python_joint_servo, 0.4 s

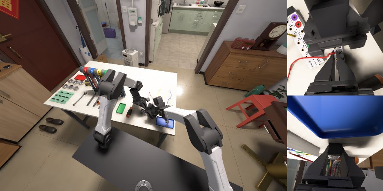R joints 49 49 89 5 69 -25, 386 133 15, 11 66 -75, -99 16 0, 30. L joints 2 36 103 48 63 75, 400 173 66, -12 -45 -88, -97 26 0, 5. Camera 23 30 740, 57 25 -78, 40 -92 0
right.servo_j([0.847, 0.858, 1.554, 0.081, 1.209, -0.436])
right.gripper.move(0.030)
left.servo_j([0.034, 0.621, 1.804, 0.836, 1.097, 1.311])
left.gripper.move(0.005)

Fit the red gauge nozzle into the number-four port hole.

right.gripper.move(0.020)
left.servo_j([0.062, 0.622, 1.823, 0.799, 1.095, 1.341])
left.gripper.move(0.000)
